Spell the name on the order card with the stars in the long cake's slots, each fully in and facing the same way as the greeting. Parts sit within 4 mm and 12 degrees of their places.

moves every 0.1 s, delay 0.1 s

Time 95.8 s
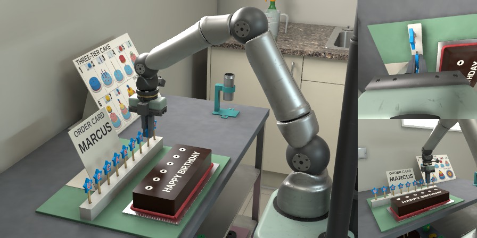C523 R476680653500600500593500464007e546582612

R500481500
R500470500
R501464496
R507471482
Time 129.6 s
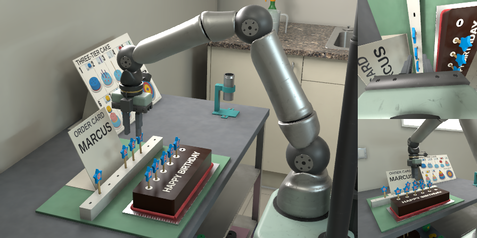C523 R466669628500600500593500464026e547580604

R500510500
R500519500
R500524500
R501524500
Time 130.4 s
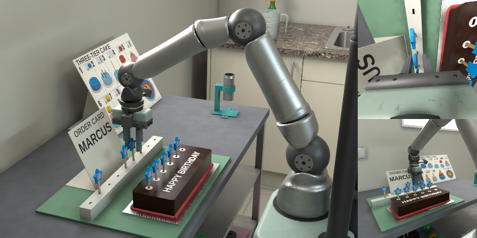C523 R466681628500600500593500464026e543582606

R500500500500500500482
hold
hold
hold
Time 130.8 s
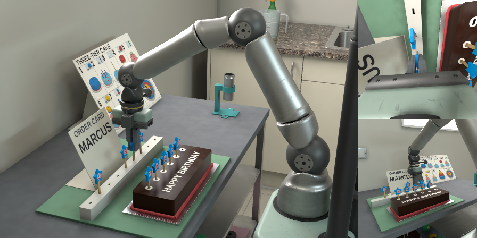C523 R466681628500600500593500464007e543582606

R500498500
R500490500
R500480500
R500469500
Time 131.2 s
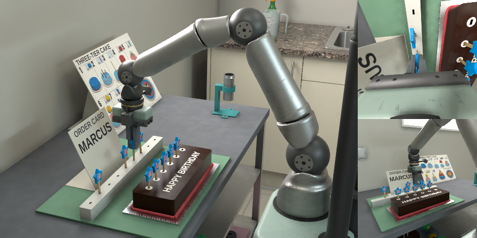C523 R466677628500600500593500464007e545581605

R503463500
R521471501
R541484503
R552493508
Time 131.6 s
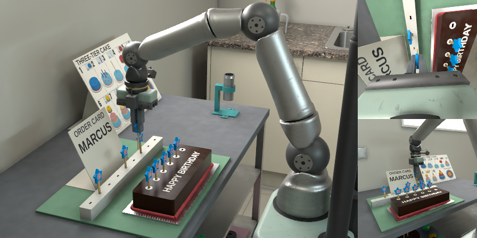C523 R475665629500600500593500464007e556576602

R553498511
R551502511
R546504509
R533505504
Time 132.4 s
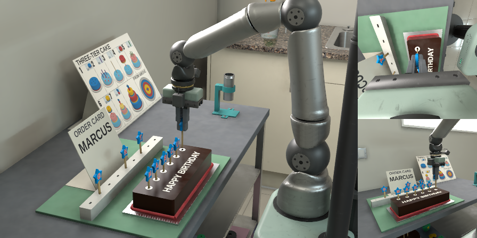C523 R503667633500600500593500464007e575571594

R500500500
hold
R500502500
R500505500
R500509500
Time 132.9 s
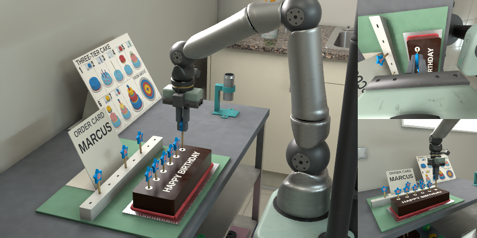C523 R503668633500600500593500464007e575571595

R500514500
R500517500
R500518500
R500514500
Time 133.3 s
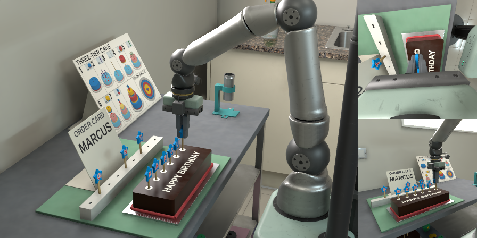C523 R503675633500600500593500464007e572571597

R500509500
R500504500
hold
hold
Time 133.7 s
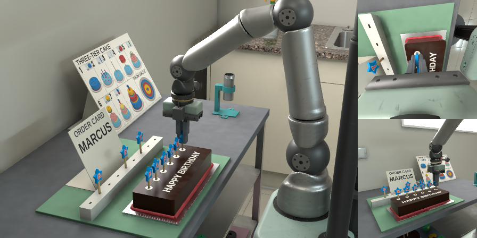C523 R503677633500600500593500464007e571572597

R500499500500500500519
hold
hold
hold
R500499500500500500524
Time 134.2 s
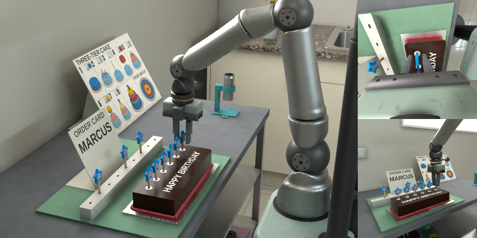C523 R503677633500600500593500464026e571572597

R500493500
R500484500
R500470500
R501460500
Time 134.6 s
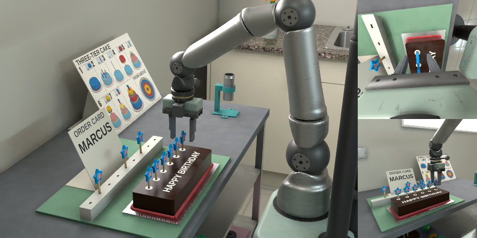C523 R503672633500600500593500464050e574571595

R504454498
R507453497
R511458496
R514465495
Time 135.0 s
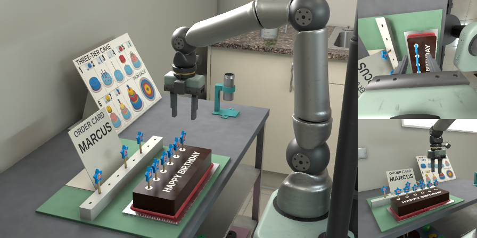C523 R505652632500600500593500464050e583570590

R512475495
R508485496
R504494499
hold
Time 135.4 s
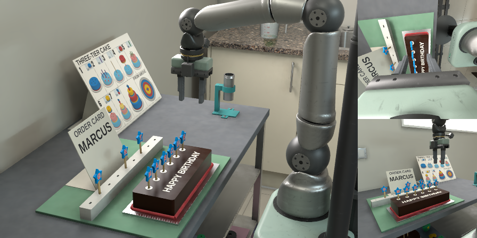C523 R509642631500600500593500464050e588570587

hold
hold
hold
hold
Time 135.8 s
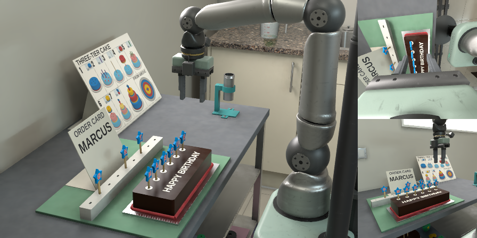C523 R510642631500600500593500464050e588570587

hold
hold
hold
hold
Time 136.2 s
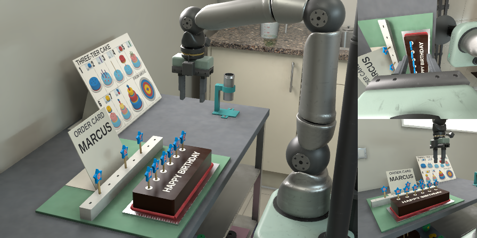C523 R510642631500600500593500464050e588570587

done
